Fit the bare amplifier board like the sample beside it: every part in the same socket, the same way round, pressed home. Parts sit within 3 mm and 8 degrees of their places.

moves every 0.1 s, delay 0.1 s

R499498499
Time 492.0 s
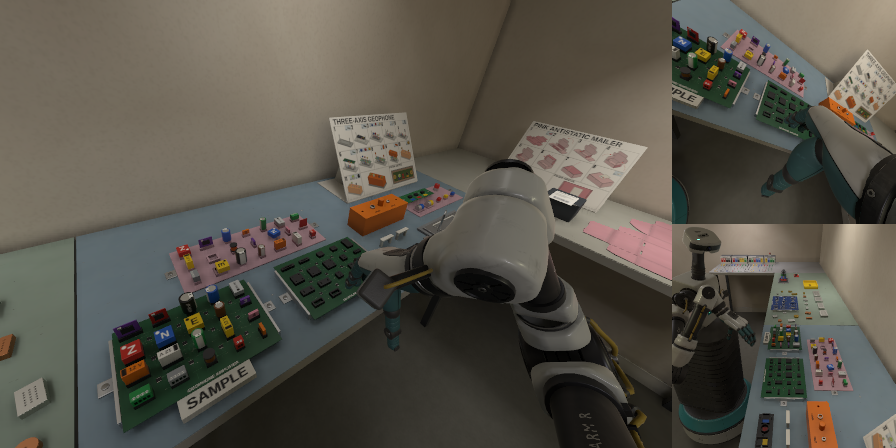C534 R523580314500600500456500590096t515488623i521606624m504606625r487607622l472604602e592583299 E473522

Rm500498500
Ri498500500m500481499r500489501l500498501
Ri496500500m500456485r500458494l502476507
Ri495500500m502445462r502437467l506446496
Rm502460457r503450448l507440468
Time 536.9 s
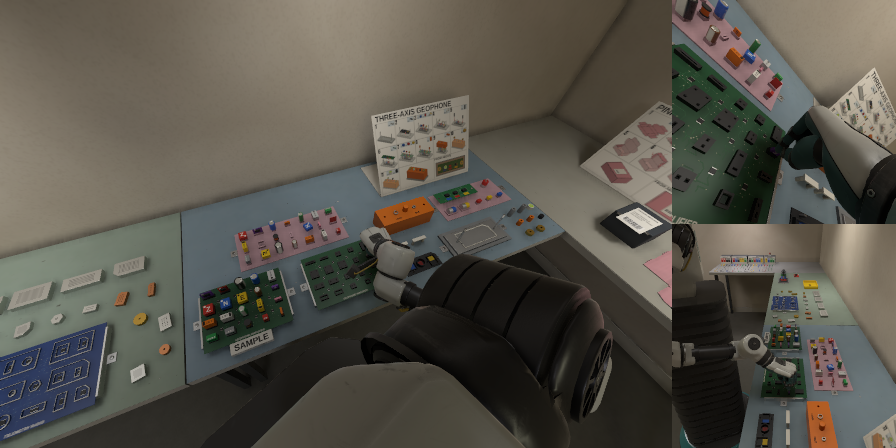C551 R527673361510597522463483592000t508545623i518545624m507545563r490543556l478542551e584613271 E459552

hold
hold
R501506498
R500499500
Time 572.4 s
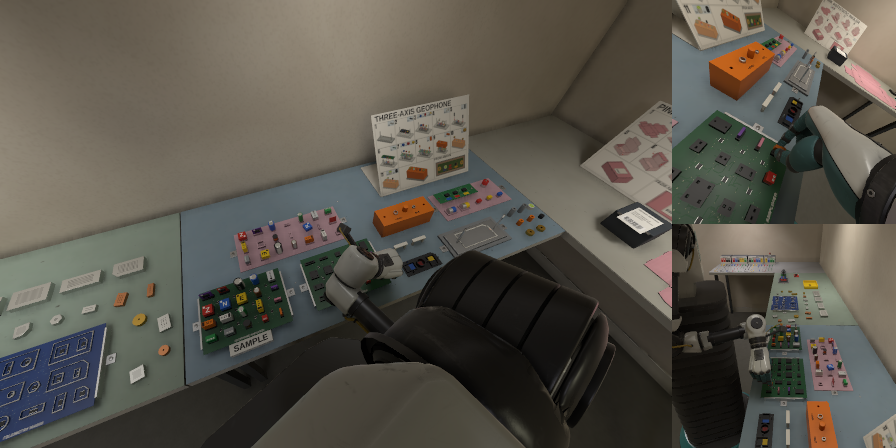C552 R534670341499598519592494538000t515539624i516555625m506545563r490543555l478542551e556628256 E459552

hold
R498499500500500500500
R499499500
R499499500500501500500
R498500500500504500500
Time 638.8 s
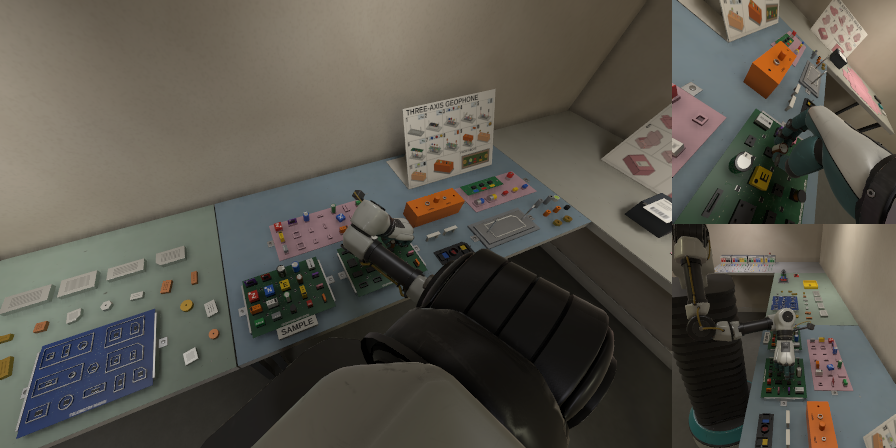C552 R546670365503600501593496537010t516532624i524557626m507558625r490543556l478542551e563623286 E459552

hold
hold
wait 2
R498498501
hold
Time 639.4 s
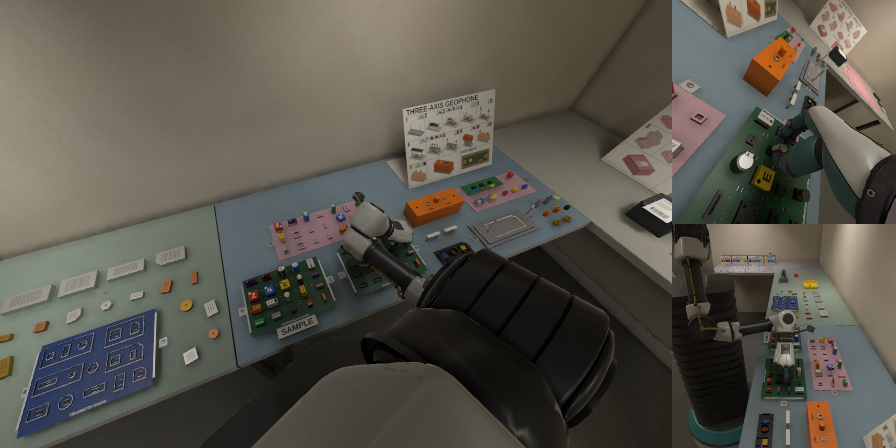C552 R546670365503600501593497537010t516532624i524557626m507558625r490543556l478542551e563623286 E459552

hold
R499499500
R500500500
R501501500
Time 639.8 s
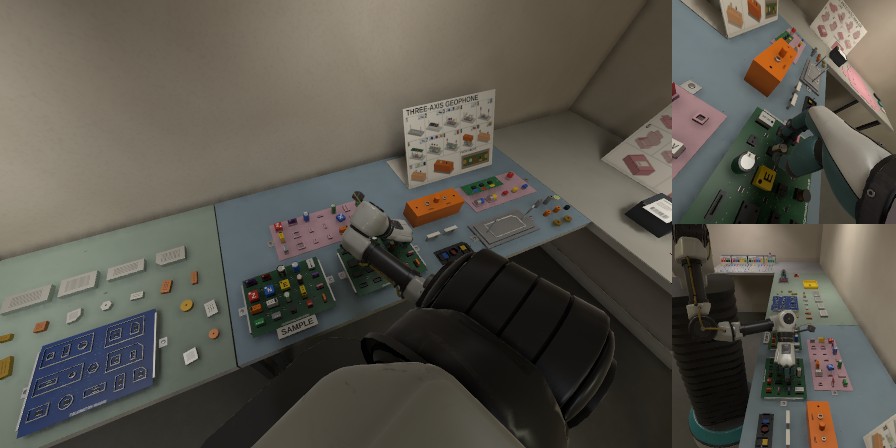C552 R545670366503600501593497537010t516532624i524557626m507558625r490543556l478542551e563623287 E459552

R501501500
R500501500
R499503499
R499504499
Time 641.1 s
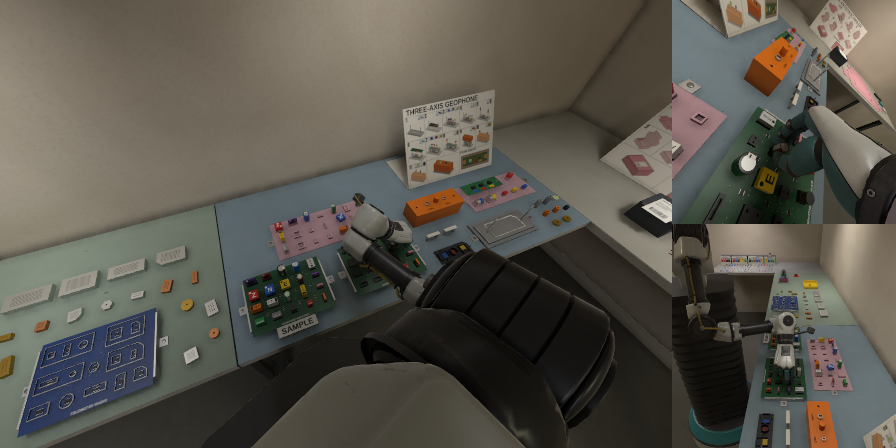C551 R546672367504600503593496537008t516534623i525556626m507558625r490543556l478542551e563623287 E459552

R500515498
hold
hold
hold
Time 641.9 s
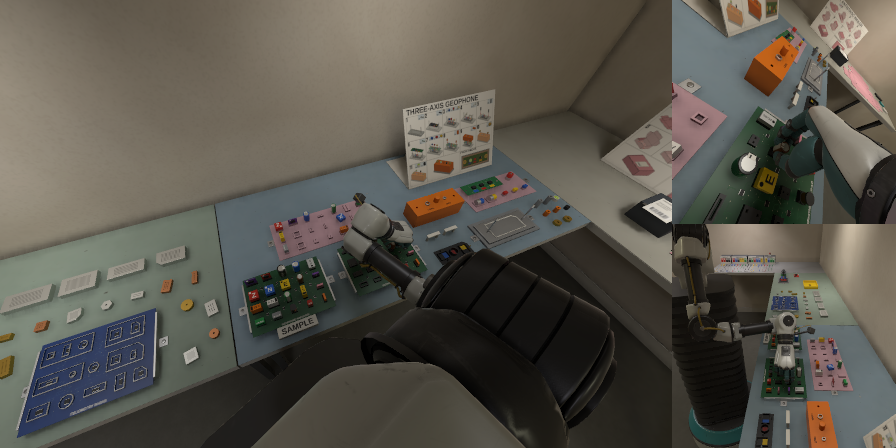C552 R546672366503600501593497537009t515533623i524556625m506558625r490543556l478542551e564623286 E459552

R499495497t501512497i498493498m500494498
R498495499t501510497i498495498m500495498
Rt500507498i499496498m500496499
R499498500
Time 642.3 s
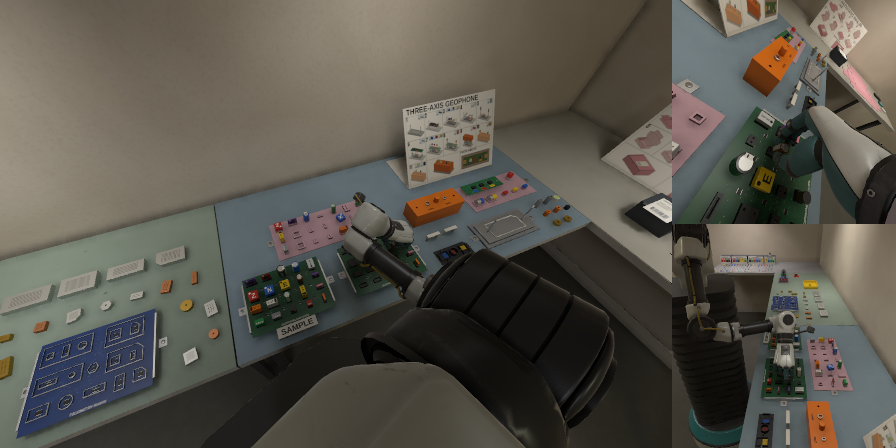C552 R546671365503600501593497537010t515533624i524556626m506558625r490543556l478542551e564622286 E459552

hold
hold
R498498501498502500500i499496499
R497497502495504499500
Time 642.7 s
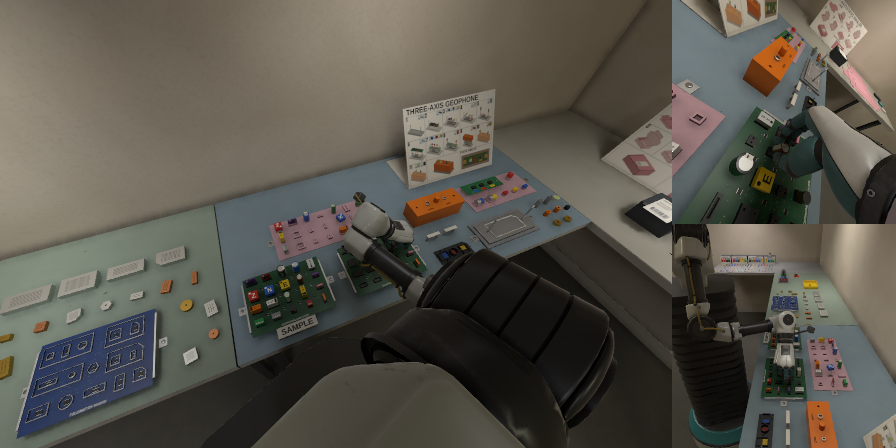C552 R546671366503600500593497536010t515533624i524557625m506559625r490543556l478542551e563622287 E459552

R496497502494505499500
R496498502495505500500
R498498502497503500500
hold
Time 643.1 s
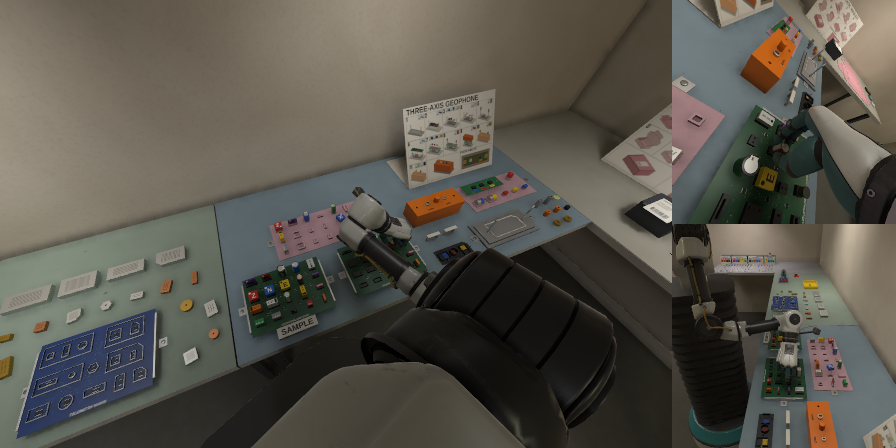C552 R545670366503600493595499530010t515533624i524557626m506559625r490543556l478542551e559623291 E459552

hold
hold
R499499499
hold
R499499499
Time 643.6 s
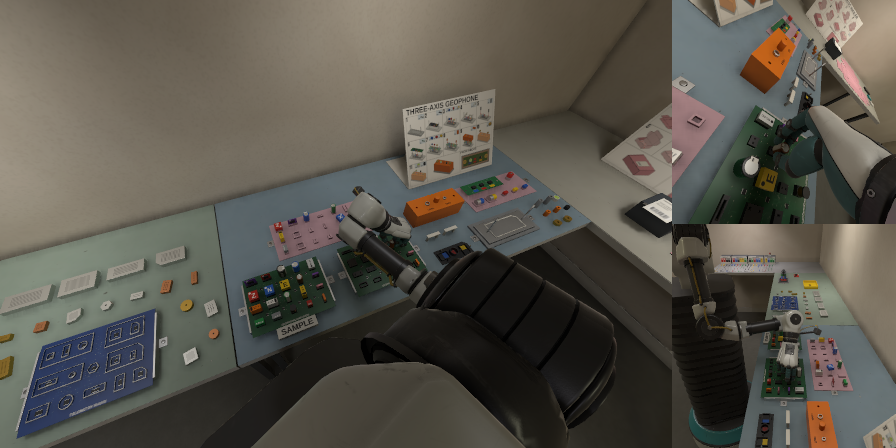C552 R545670366504600493595499530010t515533624i524557626m506559625r490543556l478542551e559623291 E459552

R499499499
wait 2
R500501499501500501500
R500502498502500502500
R500502498
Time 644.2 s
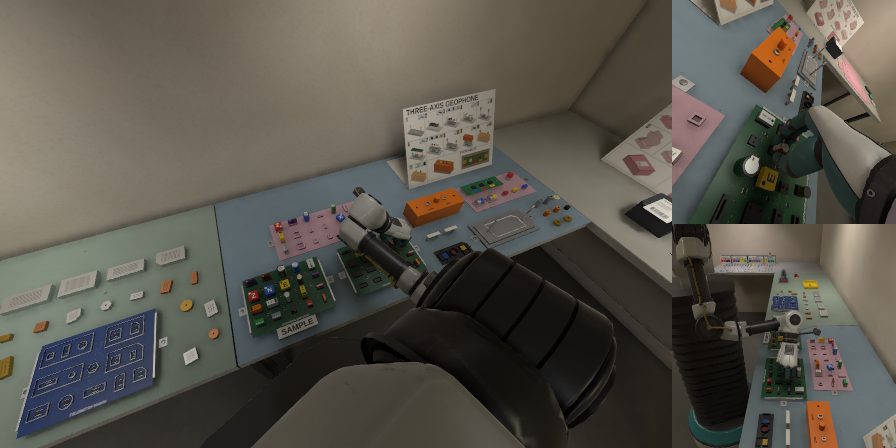C552 R545671366502600494595500530010t515533624i524557626m506559625r490543556l478542551e560623291 E459552

R500501499
R500503499
R499505499t502508498m500495497
Rt502509498m500494497
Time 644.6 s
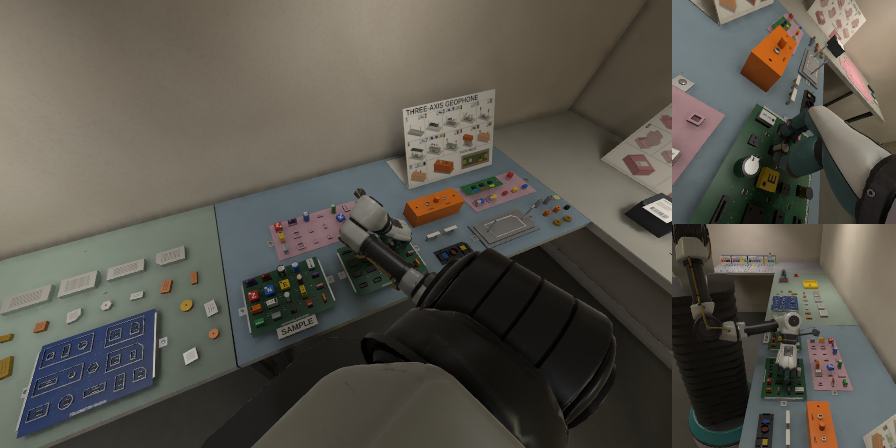C552 R546672366502600495595500530010t515533624i524556625m506559625r490543556l478542551e560623290 E459552

Rt502510497i499495498m500494497
hold
hold
R499504499t503517495i498493498m500491497
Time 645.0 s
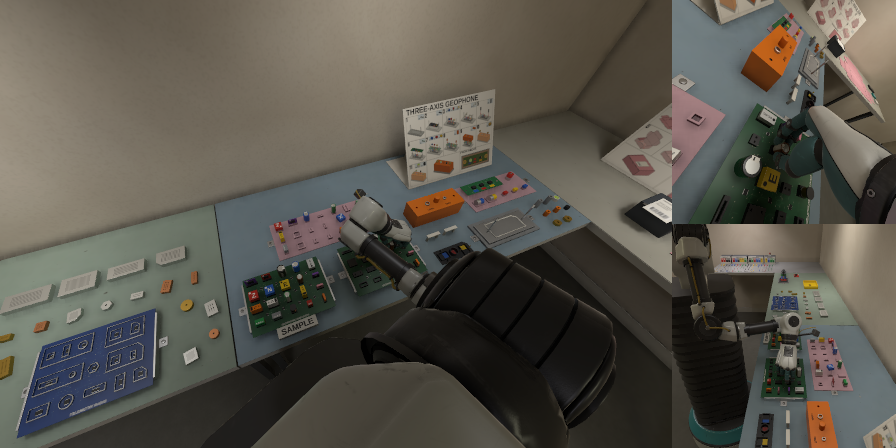C552 R546672366502600495595500530009t515533624i525556625m506558624r490543556l478542551e560623290 E459552

R499507499t503524491i497490496m500488495
R499508498
R499509497i497489496m499487494
R499511497
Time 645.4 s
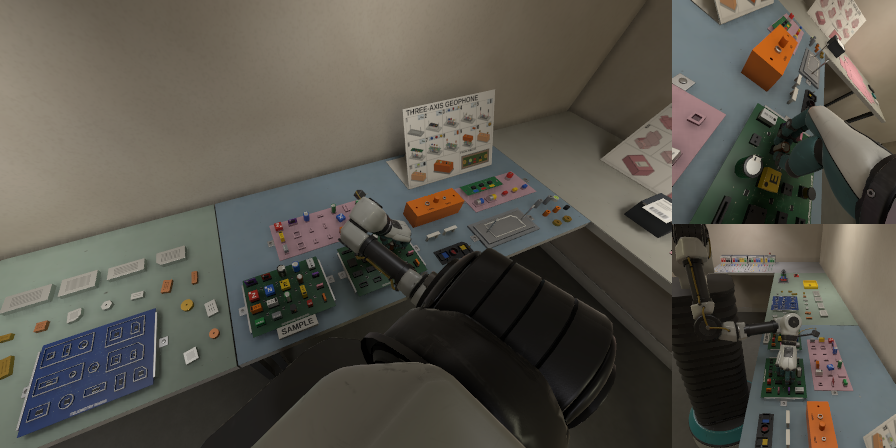C551 R546674367502600495595500530008t515534623i524556625m506559625r490543556l478542551e560623291 E459552

R500511497
Ri497488495m500488495
R500509497
hold
hold
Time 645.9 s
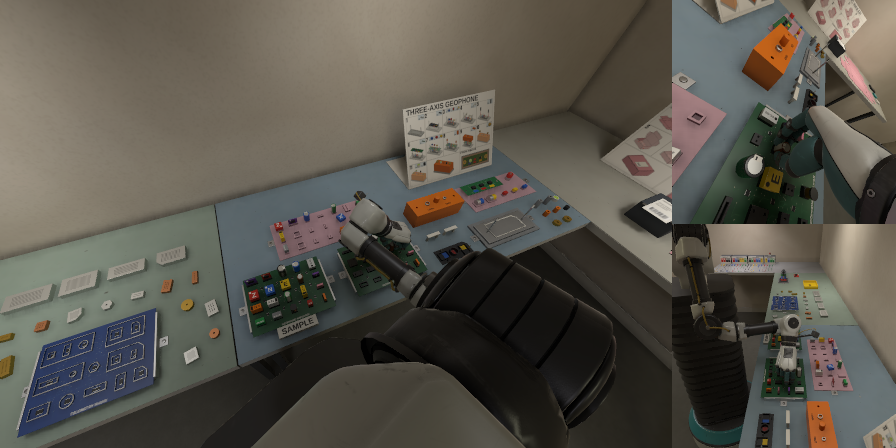C551 R546674367502600496595499530008t515534623i524555625m505558624r490543556l478542551e560623291 E459552

R499504498
R499500498t502517494i498491497m500491497
R499500499t501506499i499497499m500497499
Rt500499500i500501500m500501500
Rt500497500i500503500m500503500
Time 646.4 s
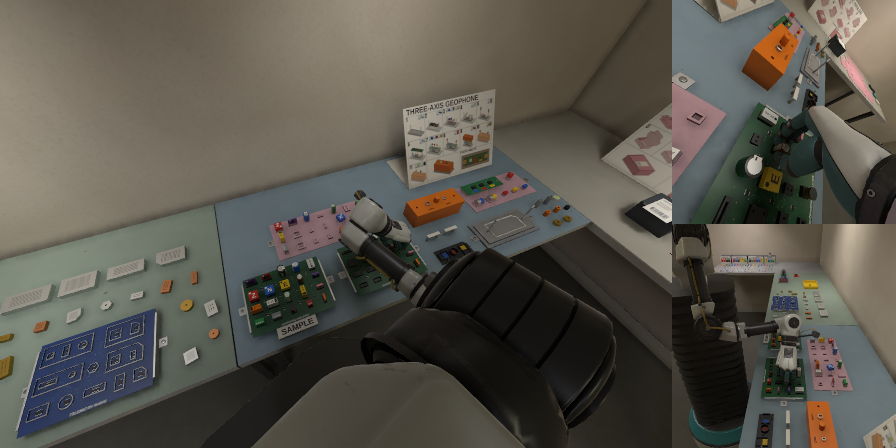C552 R546674366502600495595500530009t514533624i524556625m505559625r490543556l478542551e560623290 E459552

Rt500496500i500504500m500504500
hold
Rt500499500i500502500
hold
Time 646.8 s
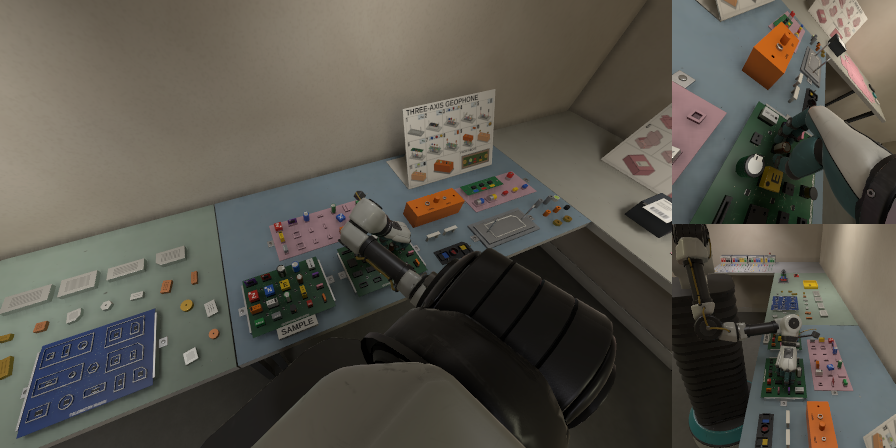C552 R545674366502600494595500530017t514529624i524560625m505563625r490543556l478542551e559623290 E459552

Ri500504500r500499502l500499501
Rm501501500l500499504
R499496499t500499500m501502500r500498506l500499503
R499481501500499500500i499502500r500499504l501499505
R499465505t501494501i499507500m501507501l500500503
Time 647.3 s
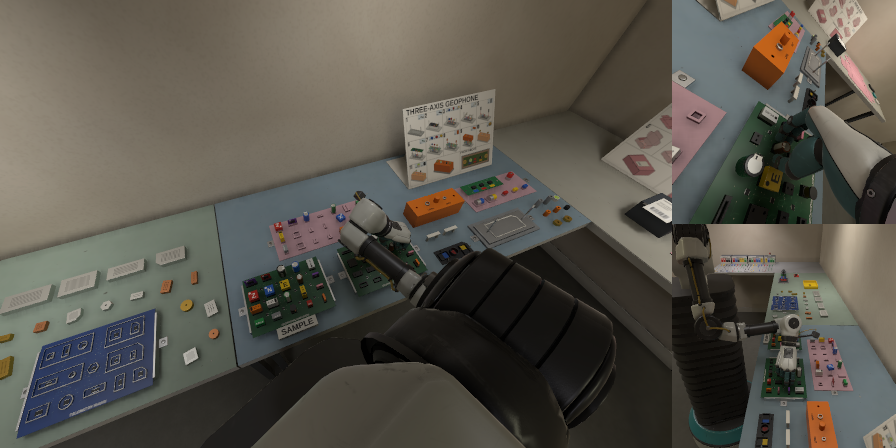C552 R545673366502600494595500530020t514529624i524564625m506564625r490541560l478540554e561622290 E459552

R494459521501495500500t501492501i500508500m501508501r500500502l500500503
R486463538502492499500i500506500m500506500r500500502
R473482547502490499500t500497500r500500502
R460501548502488500500r500500502l501500501
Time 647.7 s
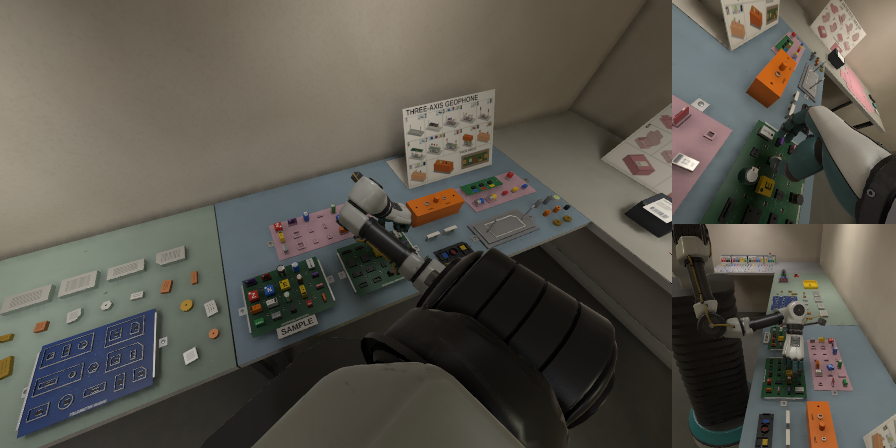C552 R543659375502600496593499537034t515522625i524572625m506572626r490541563l478540558e559620298 E459552

R450514541502488500500r500500502
R444519533503489500500
R443522525503491500500r500499501l500499501
R446523518503492500500
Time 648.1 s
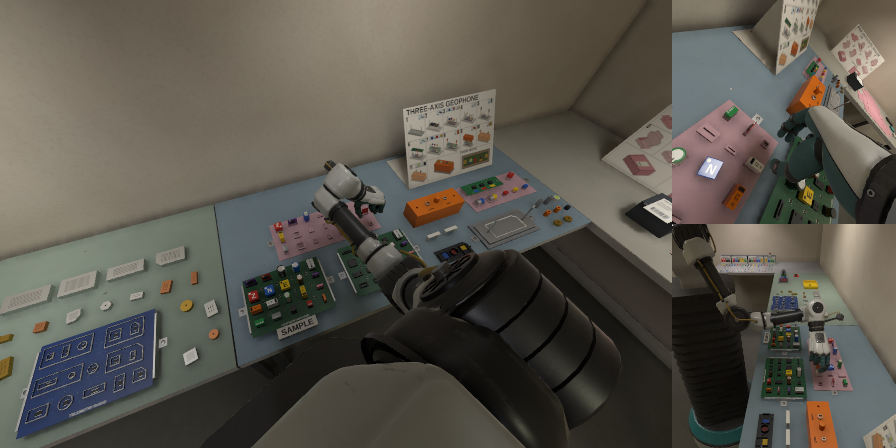C552 R521664394503600499585498553035t515522624i524572625m506572625r490541565l479540559e527620307 E459552

R460521511502494500500
R475517505
R488510501501498501500
R496503499501499501500
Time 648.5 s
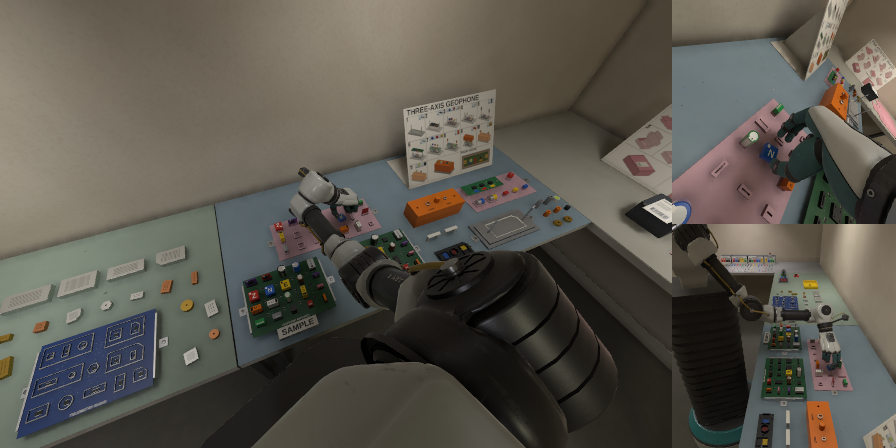C552 R506673399503600501581497559035t515522624i524572625m506572625r490540566l478539559e516617310 E459552

hold
hold
hold
hold
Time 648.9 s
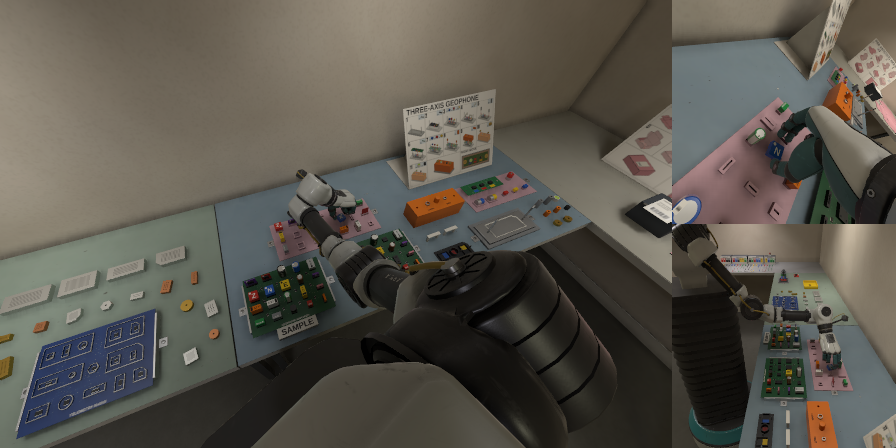C552 R505673400502600501581497559035t515522624i524572625m506572625r490540566l478539559e515617309 E459552

R501497498
hold
hold
hold
R501504499501500504500
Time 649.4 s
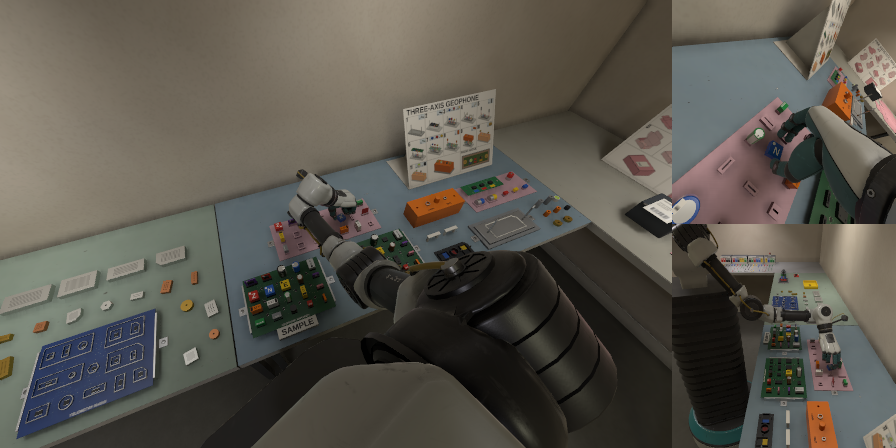C552 R506673399502600501581497559035t515522624i524572625m506572625r490540566l478539559e516617309 E459552

R502510499502500507500
R502510499502500505500
R501506499t500505500i500495500m500495500
R500502499500500501500
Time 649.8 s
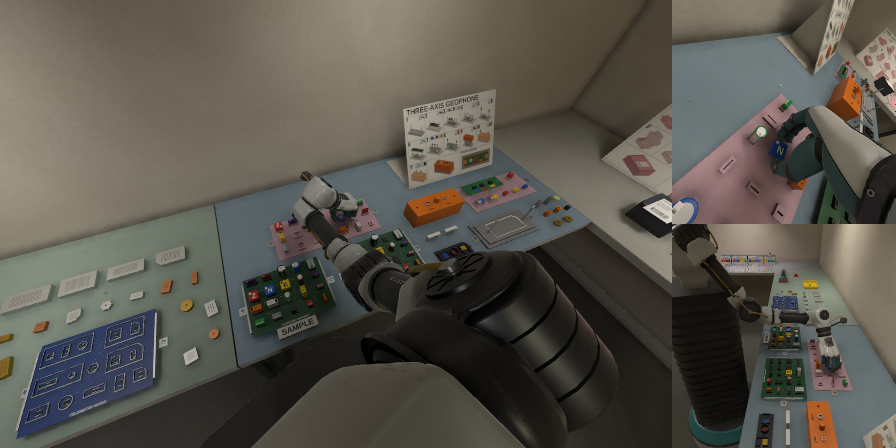C552 R506677400495600503581502559035t515522624i524572625m506572625r490540566l478539559e518618308 E459552

Rt500505500i500495500m500495500
R500498499t500505500i500495500m500495500
Rt500505500i500495500m500495500
Rt500501500i500499500m501500500
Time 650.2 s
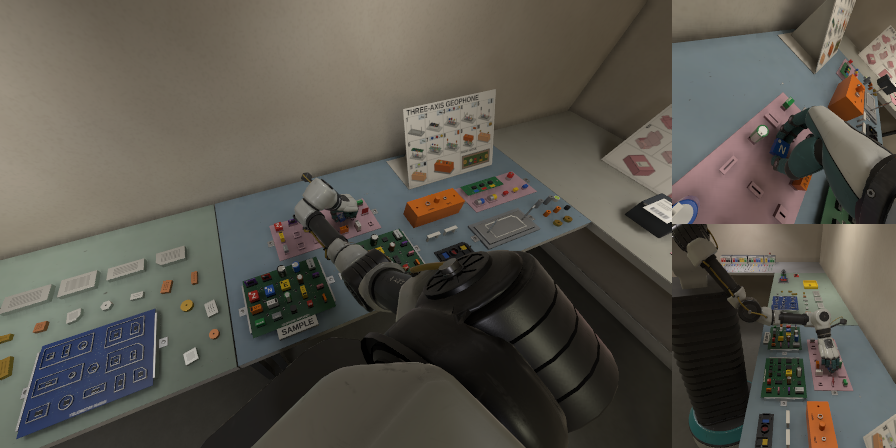C552 R506678400495600503581502559024t515527625i524566626m506566626r490540566l478539559e518618308 E459552

Rt500505498i500498499m500499499
Rt501510497i499496498m500497498r500501498l501500498
Rt501512497i499494499m500494498r500500497
Rr500500497l501500497
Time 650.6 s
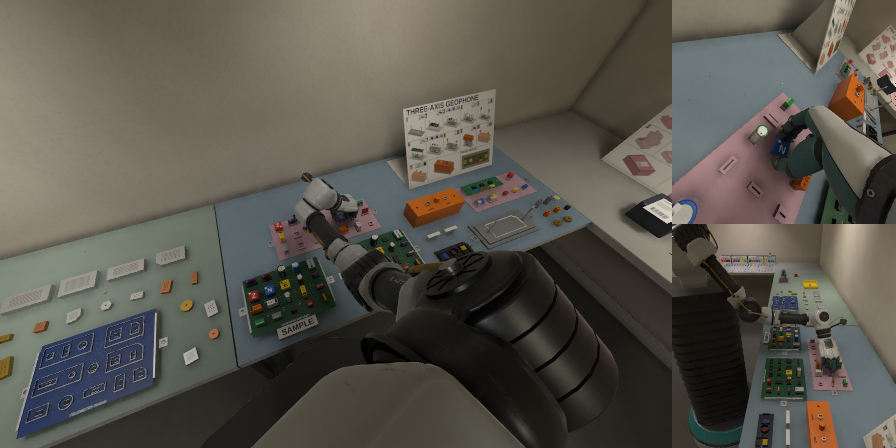C552 R506678400495600503581502559022t515528624i524565625m506566625r490540565l479539558e518618308 E459552

R500496498i499494498r500500497
R500492498r500500497l501500498
R500487498500499500500t501511497m499495498r500500497l500500498
R503478493500494499500
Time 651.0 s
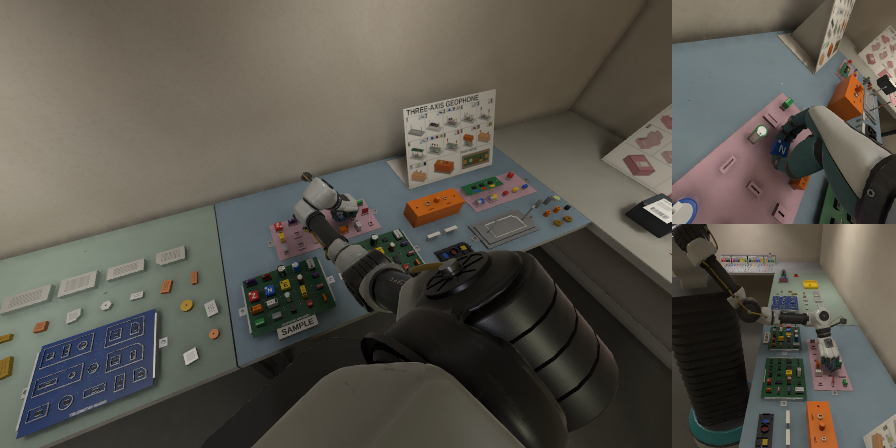C552 R506676399495600503581502559022t515528624i523565625m507565625r490540561l479539555e519619308 E459552

R506471485500488499500r500500497l500500498
R510475476500480499500
R514483468500473499500r500501498l500501498
R517490462500467498500
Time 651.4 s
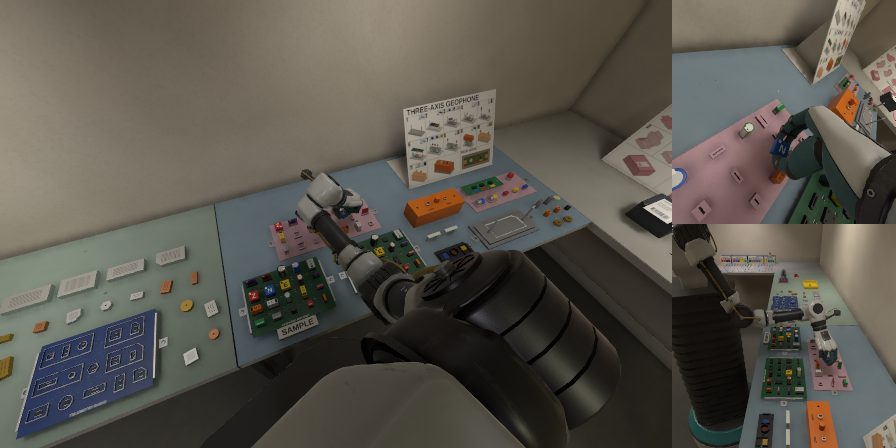C552 R509667394496600502569501572022t515528624i523565625m506565625r491540558l479539553e529624301 E459552

R518493459501463498500
R518497457501462498500r499501499l500501499
R518500455501461498500
R517504456501462499500
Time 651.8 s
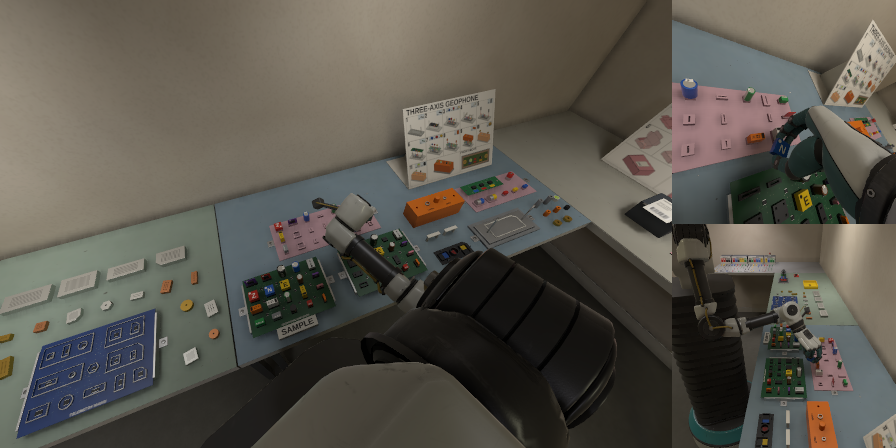C552 R517665374499600502515499599022t515528624i523565625m506565625r490541557l478541552e567622283 E459552

R516507460501464500500i500495499r500502499l500501499
R512511468500471500500
R507514479500482500500
R502511490500491500500
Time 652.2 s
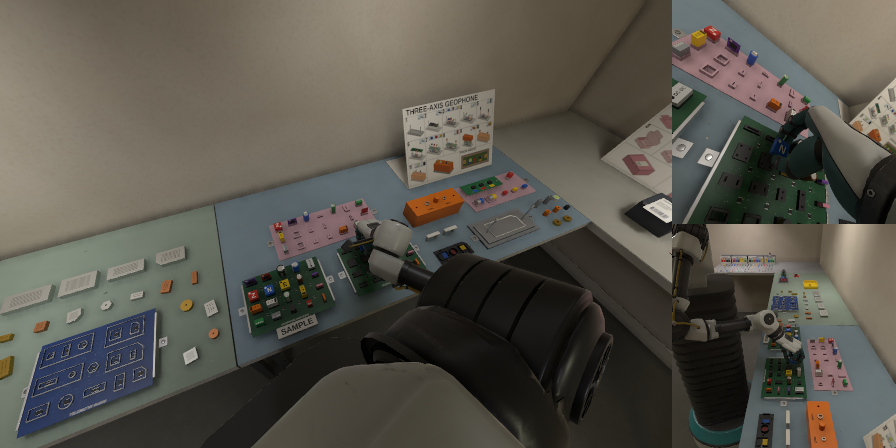C552 R523669359499600502468498595022t515529624i524565625m506565625r490543556l478542551e589607278 E459552

R500505497
hold
hold
hold
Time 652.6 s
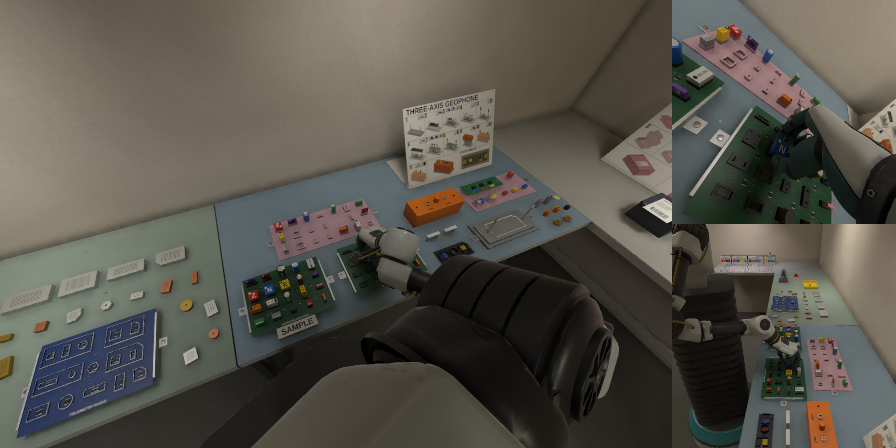C552 R524672357499600502463498593022t515529624i524565625m506565625r490543556l478542551e590606278 E459552

hold
hold
R498499501
hold
R498499501
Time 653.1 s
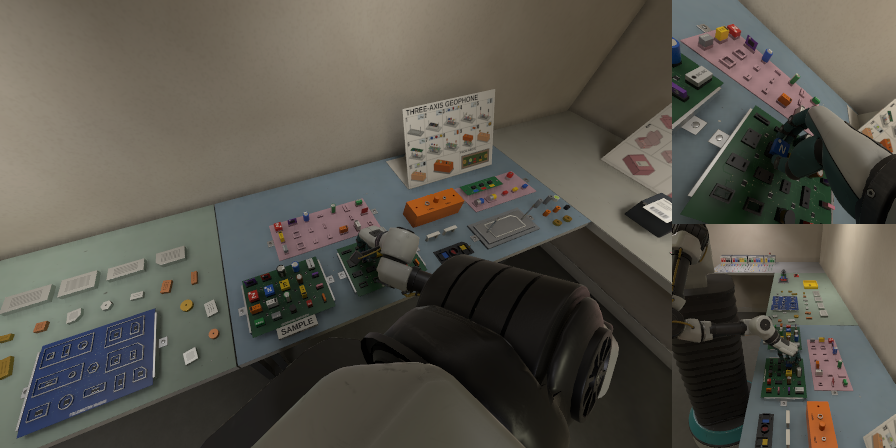C552 R524672357499600502463498593022t515529624i524565625m506565625r490543556l478542551e589607278 E459552

hold
hold
R498500499500499500500
R498501499
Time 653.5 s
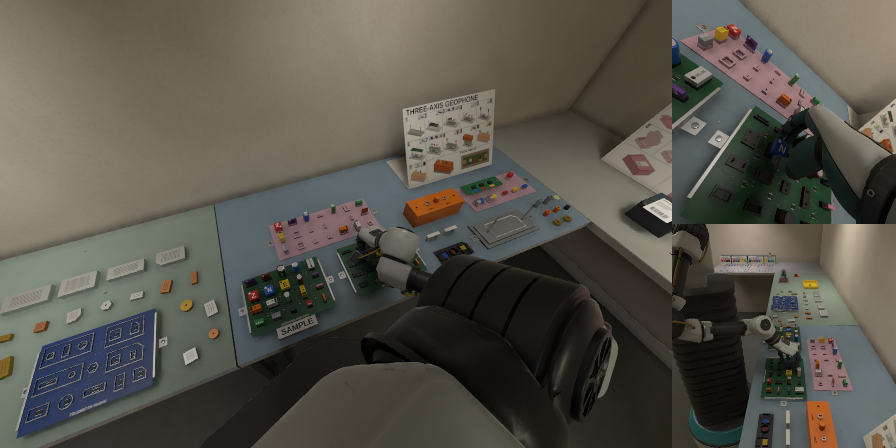C552 R524672357499600502463498593022t515529624i524565625m506565625r490543556l478542551e589607278 E459552

hold
R499501500
R499503500
R499505500
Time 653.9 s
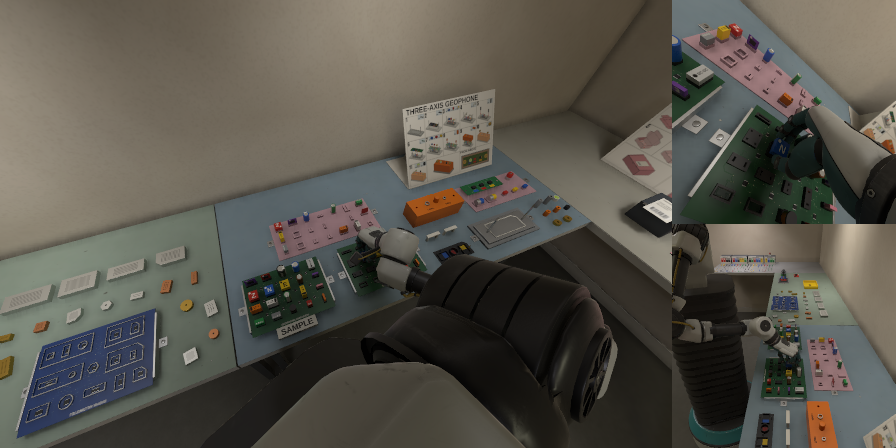C552 R524673357499600502463498593022t515529624i524565625m506565625r490543556l478542551e588608277 E459552

hold
hold
hold
R500504500t501514496i499493498m500493497l500500501
R500507500t502525491i498487496m500488495r500500501
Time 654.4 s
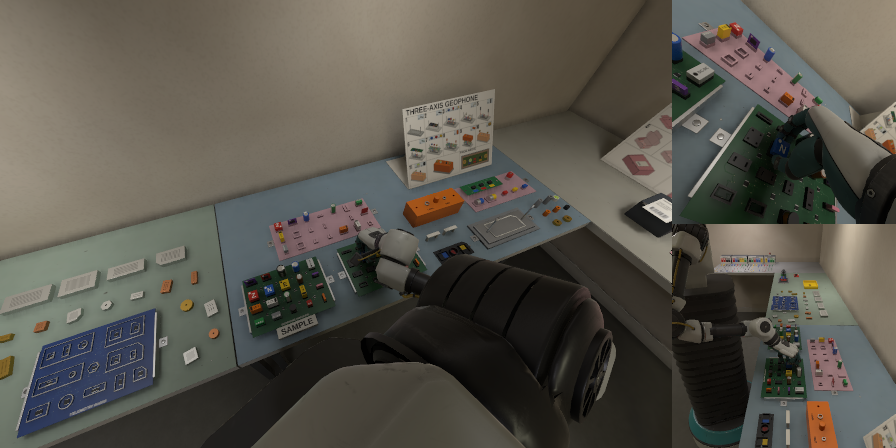C552 R524674358499600503462497593021t515529624i524565625m506565625r490543556l478542551e588609277 E459552

R501508500t504534485i497483494m499484493
R501510500t504535485l501500500
R502512500i498483494r500500499
R503512500
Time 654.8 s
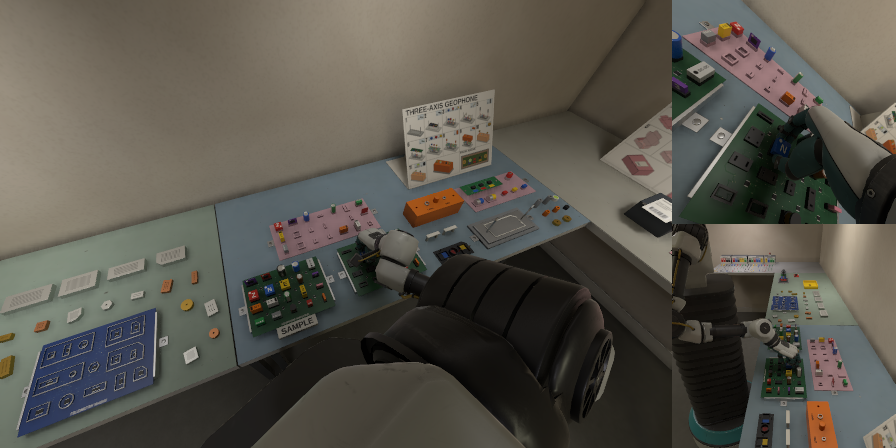C551 R524675358499600503462497593020t515530624i523564625m505564624r490543557l478542551e587610277 E459552

R503510500
hold
hold
R501505500
R500501500t503526490i498487496m500488495
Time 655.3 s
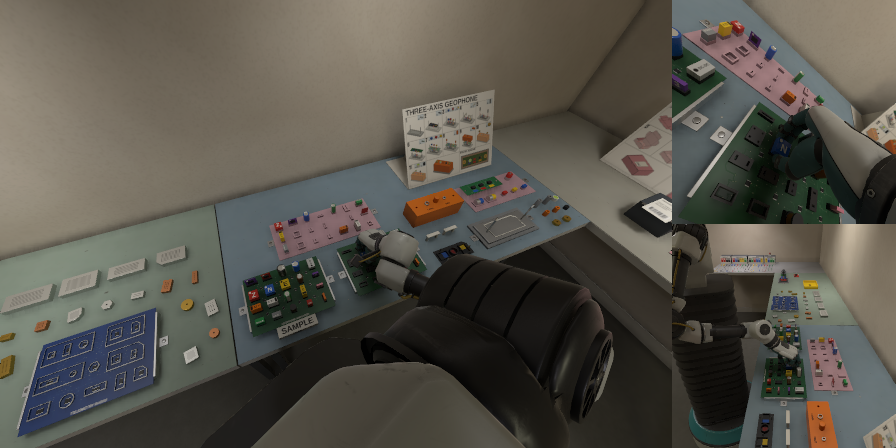C551 R524676358498600503462497593020t515530624i524564625m505565624r490543556l478542551e587610277 E459552

R499500500t501509498i499495499m500496499
Rt500499500i500501500m500501500
Rt500497500i500503500m500503500
Ri500503500
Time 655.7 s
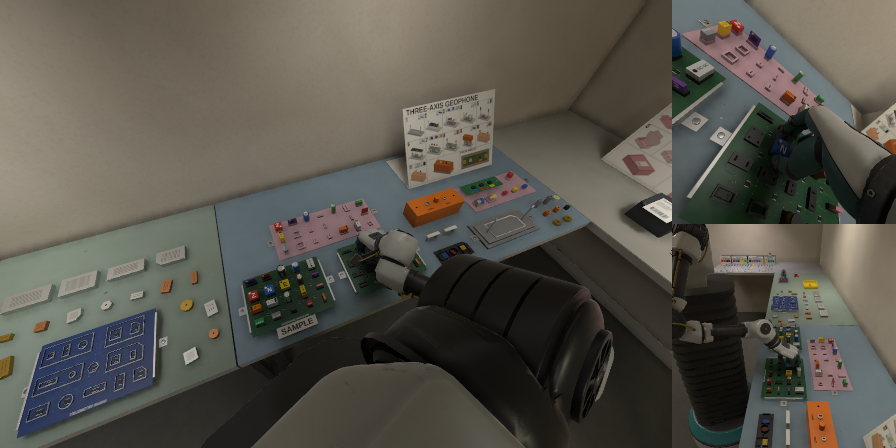C552 R524675358499600502463498593023t515527624i524566625m505566625r490543556l478542551e587610276 E459552

hold
R499496500
R498483500500499500500t500498500r500500503l501498502
R493469499500496500500t500499500m501501500r500497510l501497508
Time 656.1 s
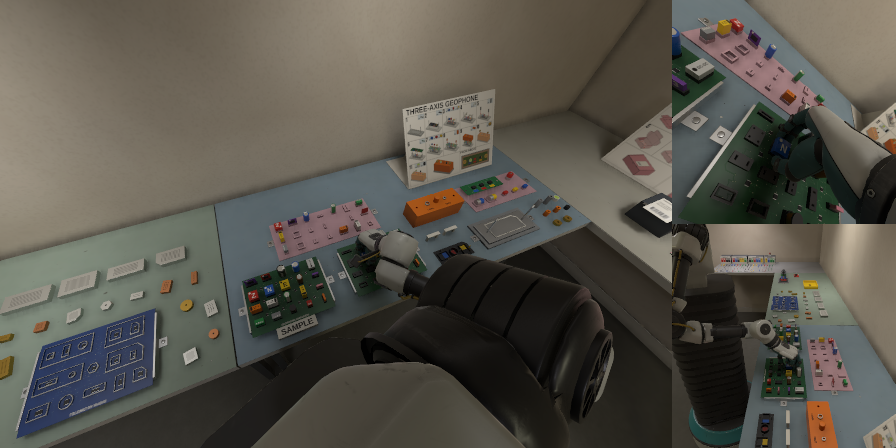C552 R524675357499600502463498593027t515526624i524568625m505568625r490543556l478542551e587609276 E459552

R477461497500488500500t501508498i500496499m501497499r500498508
R461463495500480500500t500502501i500498501m501498501r500499506
R451473497500475499500t501509498i499496499m500496499r500500501l500500501
R448486499500472500500t499498501i500500501m500500501r500500501l500500501
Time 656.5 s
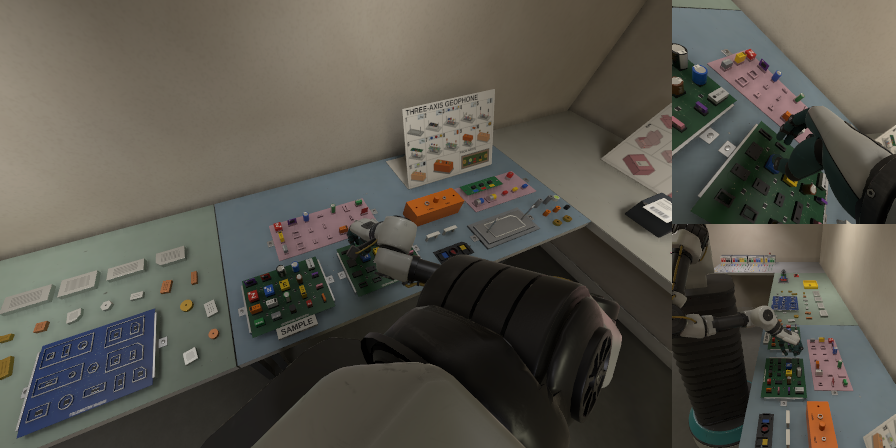C552 R513660356499600502443497582021t515529624i524566625m506566625r490541565l479539559e587606285 E459552

R445495502500469501500
R445500507500467500500
R444504512500466500500t500498501
R444507517500464500500
